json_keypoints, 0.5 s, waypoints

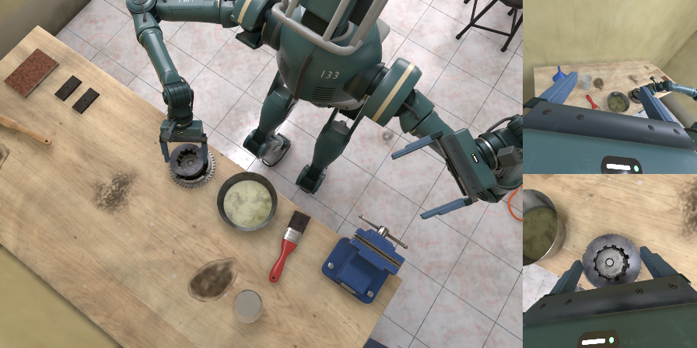R 470 -175 77, 47 32 -82, 57 -82 1, 102. L 321 338 469, 80 -53 -29, -53 -84 6, 110. Camera 621 208 1130, -22 -16 -96, -58 81 0
{"right": {"points": [413.8, -212.7, 176.4, 435.5, -124.4, 77.1, 504.7, -225.3, 77.9]}, "left": {"points": [224.9, 400.9, 503.7, 286.1, 282.9, 472.6, 355.6, 392.6, 465.1]}}

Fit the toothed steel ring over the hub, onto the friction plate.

{"right": {"points": [413.8, -206.6, 165.0, 433.3, -119.1, 65.9, 503.5, -213.4, 66.2]}, "left": {"points": [224.7, 400.7, 503.7, 285.9, 282.7, 472.6, 355.4, 392.4, 465.1]}}
